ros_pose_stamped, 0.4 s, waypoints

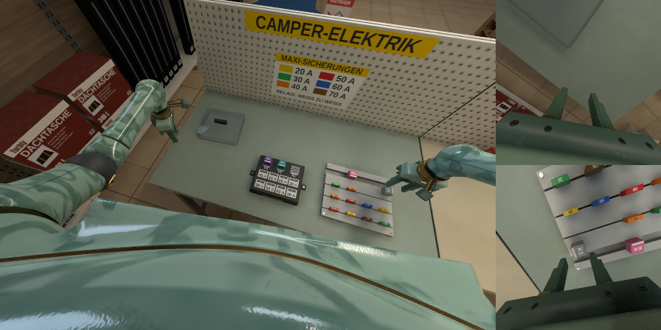R 402 -474 90, 6 -1 -100, 22 98 1, 41. L 482 383 96, 0 0 -100, -93 -37 0, 40. Base. Camera 82 11 686, 47 8 -88, 17 -99 0
right_pose: {position: {x: 0.4023, y: -0.4738, z: 0.0902}, orientation: {x: 0.109, y: 0.994, z: 0.000, w: 0.030}}
right_gripper: {position: 0.0410}
left_pose: {position: {x: 0.4817, y: 0.3834, z: 0.0964}, orientation: {x: 0.827, y: -0.562, z: 0.000, w: 0.000}}
left_gripper: {position: 0.0402}
base: {forward: 0.0000, left: 0.0000, turn_left: 0.000}

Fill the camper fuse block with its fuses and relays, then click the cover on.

right_pose: {position: {x: 0.4005, y: -0.4735, z: 0.0765}, orientation: {x: 0.065, y: 0.998, z: 0.001, w: 0.004}}
left_pose: {position: {x: 0.4816, y: 0.3835, z: 0.0963}, orientation: {x: 0.827, y: -0.562, z: 0.000, w: 0.000}}
base: {forward: 0.0000, left: -0.0001, turn_left: 0.000}
